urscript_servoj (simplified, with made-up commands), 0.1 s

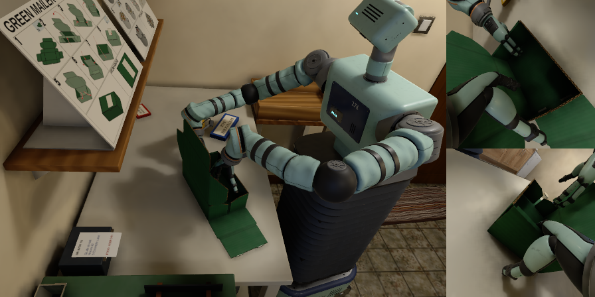R joints 46 38 -30 72 113 -93 -45, 528 -182 19, 3 4 -100, -5 100 3, 62, tips 12 6 105, 17 80 105, 3 82 105. L joints 91 36 -84 90 98 -74 27, 512 27 114, 2 40 -92, -39 85 36, 81, tips 13 15 101, 17 -89 104, 3 -91 105. Torso joints 237. Base. Camera 776 648 824, -29 -72 -64, -95 31 8
right: servoj([0.7994, 0.6595, -0.5230, 1.2645, 1.9809, -1.6188, -0.7846])
right: rq_move(58)
right: set_thumb([0.012, 0.006, 0.105])
right: set_index([0.017, 0.080, 0.105])
right: set_middle([0.003, 0.082, 0.105])
left: servoj([1.5799, 0.6348, -1.4611, 1.5755, 1.7029, -1.2980, 0.4695])
left: rq_move(0)
left: set_thumb([0.013, 0.015, 0.101])
left: set_index([0.017, -0.089, 0.104])
left: set_middle([0.003, -0.091, 0.105])
set_torso([0.237])
set_base([0.000, 0.000, 0.0000])

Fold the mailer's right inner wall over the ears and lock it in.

right: servoj([0.8124, 0.6854, -0.5213, 1.3155, 2.0073, -1.6330, -0.7348])
right: rq_move(69)
right: set_thumb([0.013, 0.006, 0.104])
right: set_index([0.018, 0.076, 0.105])
right: set_middle([0.003, 0.078, 0.105])
left: servoj([1.5674, 0.7071, -1.4571, 1.6988, 1.6620, -1.2600, 0.6587])
left: set_thumb([0.013, 0.012, 0.102])
left: set_index([0.018, -0.090, 0.104])
set_base([0.000, 0.000, -0.0003])
